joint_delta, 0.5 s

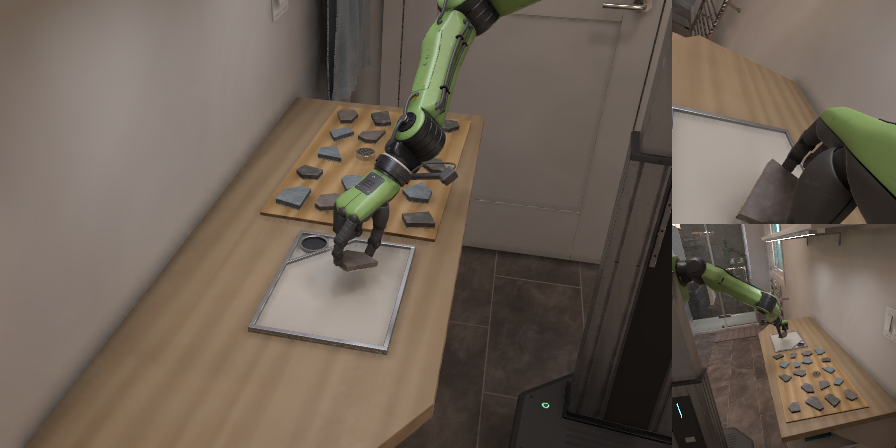R joints -30 58 91 -30 76, 372 -548 66, 16 -14 -98, 83 -51 21, 35, tips 15 12 124, 15 80 125, 6 45 63, -10 43 56. Torso joints 855. Base. Camera 1303 -254 732, -80 -28 -53, -33 94 1

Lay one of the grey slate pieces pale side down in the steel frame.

R904332212275395485t501519498i502482498m500500500r500500500 B500500500
